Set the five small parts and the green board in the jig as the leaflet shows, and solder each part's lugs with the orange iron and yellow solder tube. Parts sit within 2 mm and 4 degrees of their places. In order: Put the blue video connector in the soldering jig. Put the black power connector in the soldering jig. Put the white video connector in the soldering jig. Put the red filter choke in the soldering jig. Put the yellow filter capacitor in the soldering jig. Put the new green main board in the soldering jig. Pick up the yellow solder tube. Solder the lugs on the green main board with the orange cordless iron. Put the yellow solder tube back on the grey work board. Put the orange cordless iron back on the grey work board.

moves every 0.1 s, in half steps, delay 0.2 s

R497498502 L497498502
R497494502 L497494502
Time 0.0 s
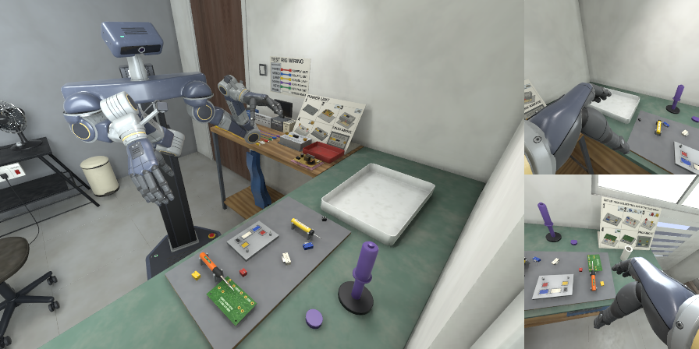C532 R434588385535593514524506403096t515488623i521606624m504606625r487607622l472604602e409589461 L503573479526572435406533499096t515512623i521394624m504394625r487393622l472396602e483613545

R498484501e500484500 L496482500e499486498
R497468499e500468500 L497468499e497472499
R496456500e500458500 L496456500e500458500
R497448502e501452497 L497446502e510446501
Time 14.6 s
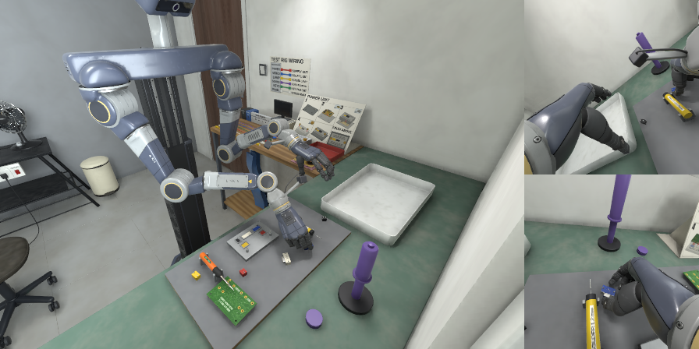C532 R534649385542591507522497403016t515525624i515568626m506543575r490540566l479539559e427608414 L545615432531591474439541568096t515512623i521394624m504394625r487393622l472396602e459618500

R497504499
hold
R497504499t500501500i500498500
Rt500504500i500495500
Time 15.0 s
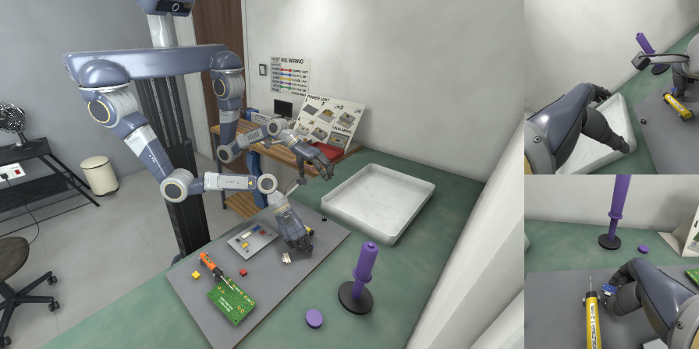C532 R534650385542590507523497403016t515525624i515568626m506543575r490540566l479539559e427608414 L545615432531591474439541568096t515512623i521394624m504394625r487393622l472396602e459618500

Ri500495500
Ri500494500
Rt500505500i501494500
Rt500505500i501494500
Rt500503500i500498500
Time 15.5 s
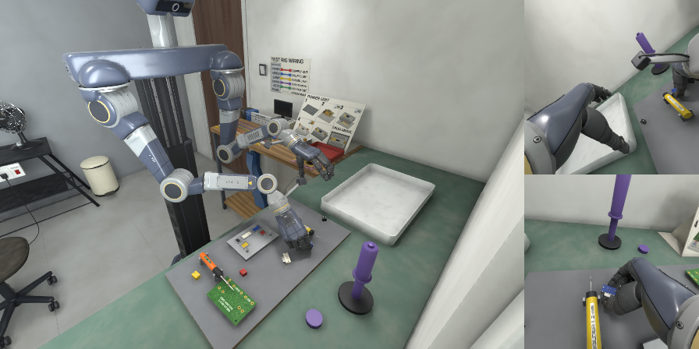C532 R534650385542590507523497403012t515526624i515562626m506543575r490540566l479539559e427608414 L545615432531591474439541568096t515512623i521394624m504394625r487393622l472396602e459618500

Rt500505498i500495498m500500499r500500499
Rt501507498i501494498m500500497r500500497l500501498
Rt500509498i501493498l501500497
Rt501509499m500500497r500500497
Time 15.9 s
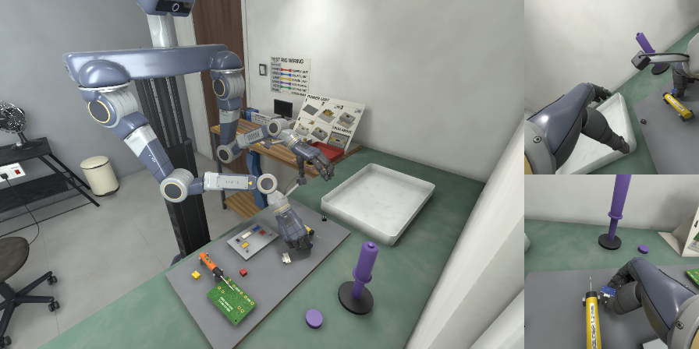C532 R534650385542590507523497403011t515526625i516559626m506543574r490540566l479539559e427608414 L545615432531591474439541568096t515512623i521394624m504394625r487393622l472396602e460618500

Rm500500497r500500497l500500498
Rm500500497r500500497l500501498
hold
R497500499m500500497r500501498l500501498
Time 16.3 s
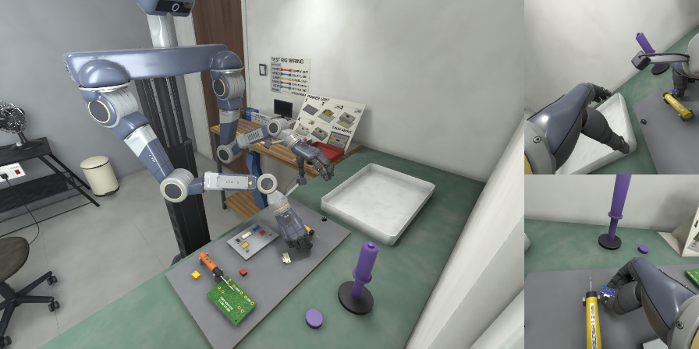C532 R534650385542590507523497403010t515526625i516559626m506544570r490540562l479539556e427608414 L545615432531591474439541568096t515512623i521394624m504394625r487393622l472396602e460618500

R496494500
R488478503498496501500t500508498i501495498l500501499
R475460509498492501500t500507499i501495499r500501499
R451452517498486501500r500501500
